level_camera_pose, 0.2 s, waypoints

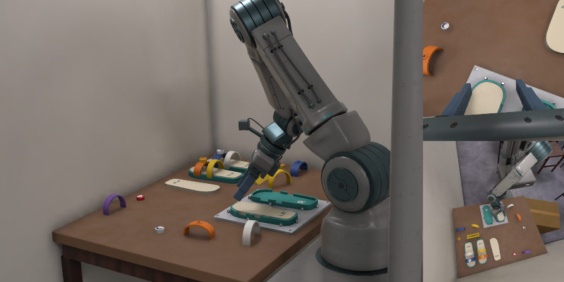R 46 601 1662, -57 81 8, 13 0 99, 74. Base. Camera 665, -1 27 96, 100 5 0
R511650665443581508513500599074 B500500500

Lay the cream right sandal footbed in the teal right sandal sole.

R509650670448585491483500599074
